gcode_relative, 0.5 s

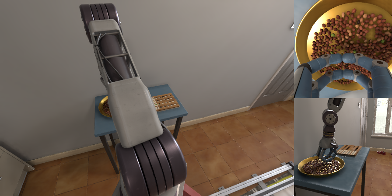R 619 -448 39, 2 -19 -98, 99 11 0, 0, tips 18 -8 130, 18 6 131, -18 6 131, -18 -6 131. Head -69 42. Camera 173 112 707, 27 -70 -66, -93 -36 0

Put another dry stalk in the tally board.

G91 G1 X-94.3 Y-64.2 Z7.2 A0.0 B0.1 C-16.0 S0.0
